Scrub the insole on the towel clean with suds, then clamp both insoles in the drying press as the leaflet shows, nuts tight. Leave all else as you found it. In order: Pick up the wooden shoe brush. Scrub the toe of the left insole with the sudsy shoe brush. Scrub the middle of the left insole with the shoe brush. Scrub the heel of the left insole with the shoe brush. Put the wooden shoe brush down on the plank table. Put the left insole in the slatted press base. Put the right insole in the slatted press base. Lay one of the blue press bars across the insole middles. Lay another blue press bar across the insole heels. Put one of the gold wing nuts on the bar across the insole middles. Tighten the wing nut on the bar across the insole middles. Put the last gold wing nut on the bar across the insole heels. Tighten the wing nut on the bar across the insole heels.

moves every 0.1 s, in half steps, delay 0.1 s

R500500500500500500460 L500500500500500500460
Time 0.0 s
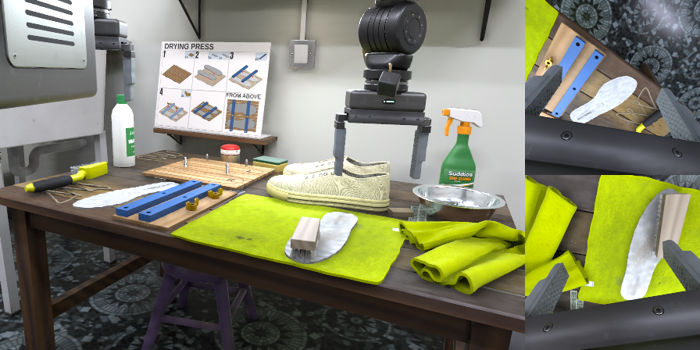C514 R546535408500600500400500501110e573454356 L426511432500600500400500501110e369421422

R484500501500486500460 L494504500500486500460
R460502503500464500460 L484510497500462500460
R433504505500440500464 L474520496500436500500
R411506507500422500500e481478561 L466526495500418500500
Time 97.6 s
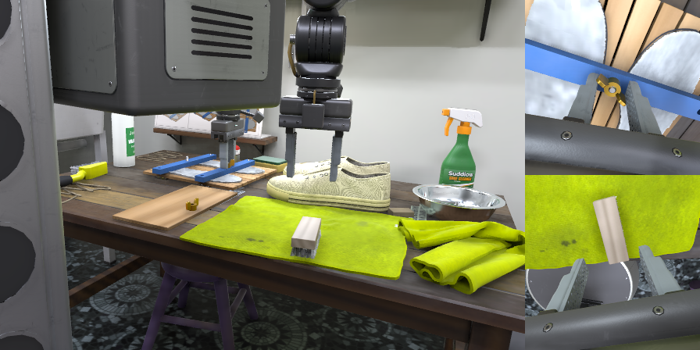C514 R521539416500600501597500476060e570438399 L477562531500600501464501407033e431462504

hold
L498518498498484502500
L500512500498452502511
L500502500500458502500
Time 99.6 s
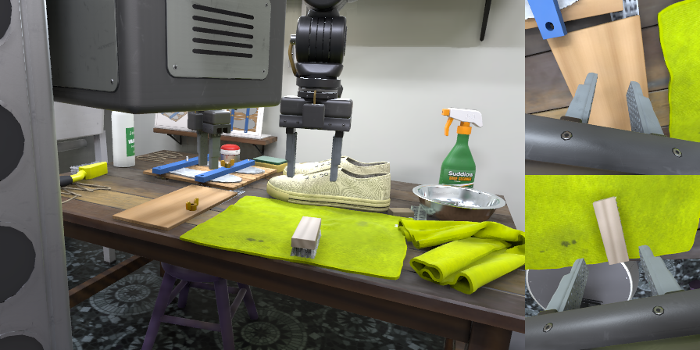C514 R521539416500600500597500476060e570438399 L470551482500600501564501423036e420457505

L483506382498444500500e579494484
L486502401498452500500e580482482
L488498425498464502500e565488483
L493500457498480502500e535504491
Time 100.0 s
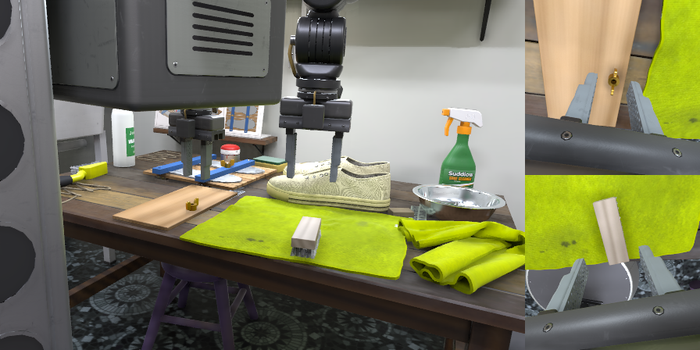C514 R521540416500600500597500476060e570438400 L466552458500600501589500454036e434456503

L497500486
L498502498500498500500
L500500500
hold
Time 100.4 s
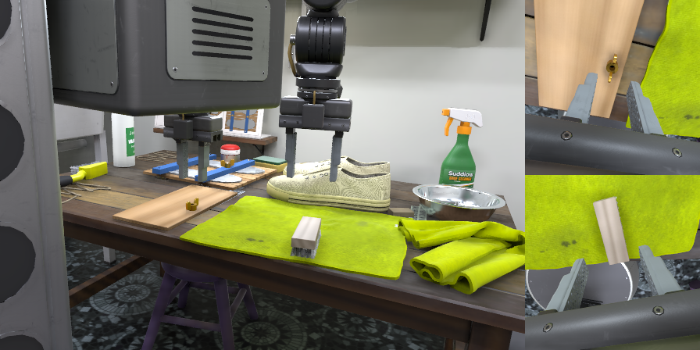C514 R521539416500600500597500476060e570438399 L465552455500600500591500459036e438457502

hold
hold
hold
L500502500
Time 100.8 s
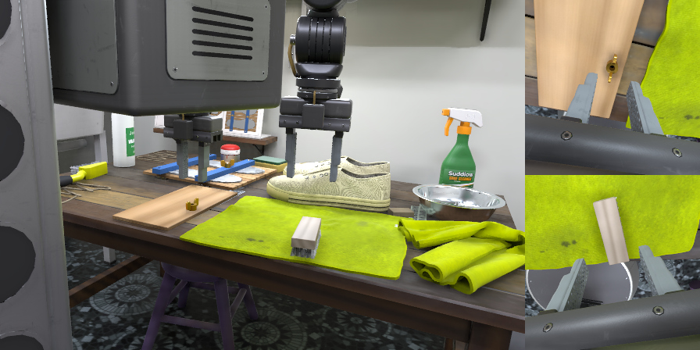C514 R521539416500600500597500476060e570438399 L465552455500600500591500459036e438457502

hold
hold
hold
L498522498
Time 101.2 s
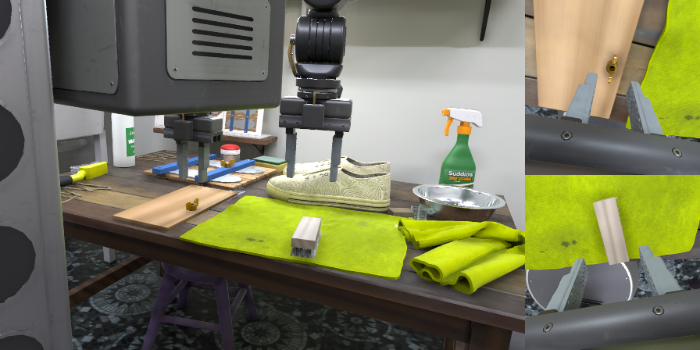C514 R521539416500600500597500476060e570438399 L465552455500600500591500459036e438457502

L498544498
L498556498500502500500
L500554500
L500548500
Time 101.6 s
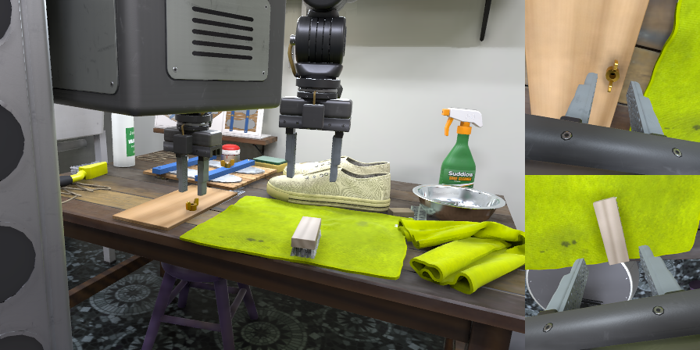C514 R521539416500600500597500476060e570438399 L465560454500600500591500458036e438464502

L500540500500500500464
L500524500
hold
hold
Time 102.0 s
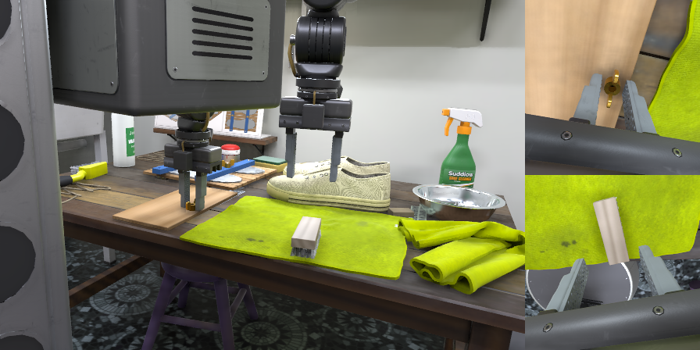C514 R521539416500600500597500476060e570438399 L465567455499600500591500458019e438471501

hold
hold
L500494500
L500470500
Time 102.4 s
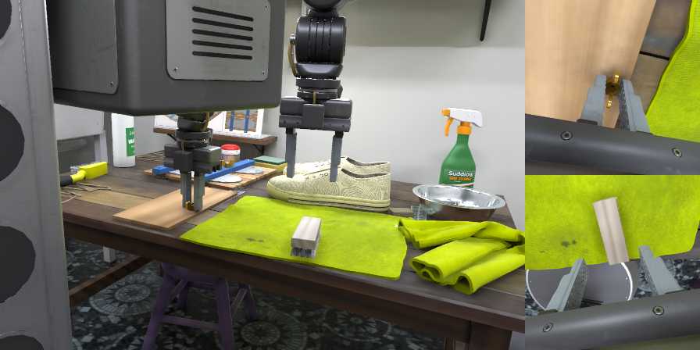C514 R521539416500600500597500476060e570438399 L465567454500600500591500458017e438471501

L500444504500496500500
L494430530500478500500
L488434557500454500500e437428517
L481454589500432500500
